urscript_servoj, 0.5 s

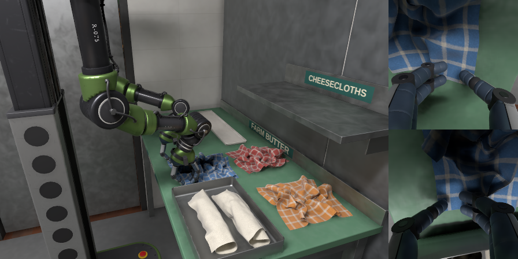R joints -21 -6 80 14 -103 20, 334 -94 819, 13 6 -99, 99 -2 13, 17, tips 0 -17 145, 12 17 147, -12 17 146. L joints -22 -6 79 15 -103 21, 332 87 819, 13 -6 -99, -99 0 -13, 18, tips 0 18 145, 12 -17 146, -12 -17 146. Torso joints 818. Base. Camera 94 -923 1393, 29 88 -39, 95 -32 -1
servoj([-0.3634, -0.1077, 1.3894, 0.2531, -1.7948, 0.3442]) # right
rq_move(220) # right
set_thumb([0.000, -0.017, 0.145]) # right
set_index([0.012, 0.017, 0.147]) # right
set_middle([-0.012, 0.017, 0.146]) # right
servoj([-0.3926, -0.1022, 1.3826, 0.2569, -1.7920, 0.3606]) # left
rq_move(219) # left
set_thumb([0.000, 0.018, 0.145]) # left
set_index([0.012, -0.017, 0.146]) # left
set_middle([-0.012, -0.017, 0.146]) # left
set_torso([0.818])
set_base([0.000, 0.000, 0.0000])

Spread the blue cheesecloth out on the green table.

servoj([-0.3374, -0.0495, 1.3129, 0.2631, -1.8451, 0.3202]) # right
rq_move(180) # right
set_thumb([0.000, -0.031, 0.146]) # right
set_index([0.012, 0.022, 0.147]) # right
set_middle([-0.012, 0.021, 0.146]) # right
servoj([-0.3663, -0.0444, 1.3104, 0.2689, -1.8454, 0.3413]) # left
rq_move(184) # left
set_thumb([0.000, 0.030, 0.146]) # left
set_index([0.012, -0.022, 0.146]) # left
set_middle([-0.012, -0.022, 0.146]) # left
set_base([0.000, 0.000, 0.0001])
